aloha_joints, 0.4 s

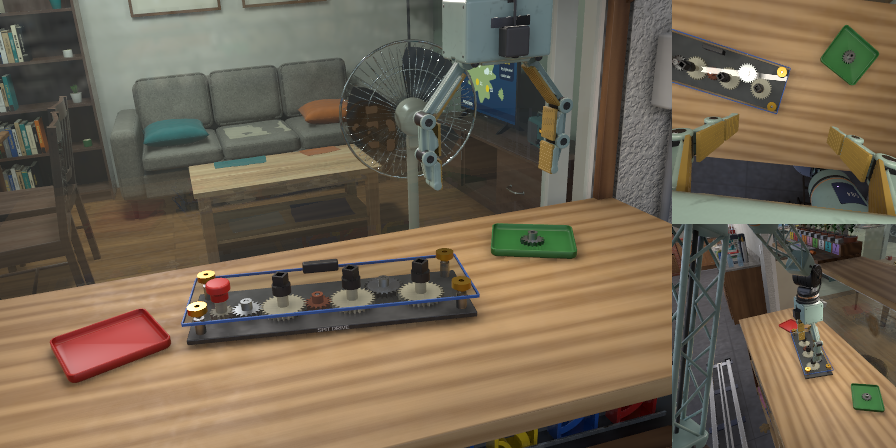R joints -36 21 115 0 44 37, 544 370 221, 0 0 -100, -3 -100 0, 162. Torso joints 125. Base. Camera -227 786 495, 91 -22 -36, -26 -96 -7
[-0.622, 0.362, 2.007, 0.005, 0.770, 0.647, 0.92, 0.125, 0.000, 0.000, 0.000]

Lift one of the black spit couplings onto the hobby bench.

[-0.657, 0.502, 1.869, -0.001, 0.768, 0.768, 0.53, 0.125, 0.000, 0.000, 0.000]
